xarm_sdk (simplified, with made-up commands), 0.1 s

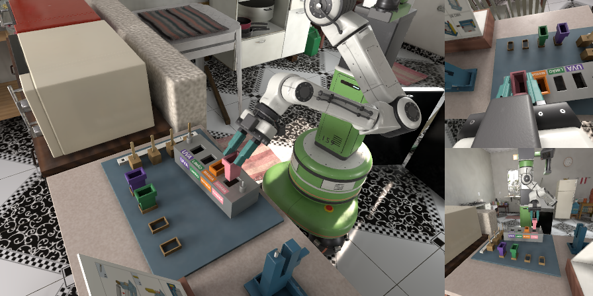R 740 59 173, 74 -4 -67, -7 -100 -1, 33. Base. Camera 1174 464 724, -52 -54 -66, -74 68 3
arm.set_servo_cartesian([739.8, 59.3, 173.2, -178.9, -47.9, -4.7])
arm.set_gripper_position(296)
base.move(0.0, 0.0, 0.0)

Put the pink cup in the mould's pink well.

arm.set_servo_cartesian([740.0, 59.4, 162.9, -179.6, -47.7, -4.2])
arm.set_gripper_position(266)
base.move(0.1, 0.0, 0.0)
